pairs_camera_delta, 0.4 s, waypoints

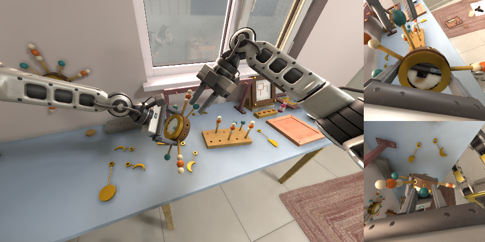R 53 -53 415, -53 73 42, 61 68 -40, 36. L -18 28 451, 73 36 58, -11 90 -42, 104. Base. Camera 486, 0 -78 -63

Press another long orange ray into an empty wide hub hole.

R: position x=+11 y=-13 z=-6 rotation rx=-0.1 ry=+0.3 rz=-0.3 | L: position x=+0 y=+0 z=-1 rotation rx=+0.0 ry=+0.1 rz=-0.1 grip=-10 | base forward=+0 left=+0 turn_left=+0.0
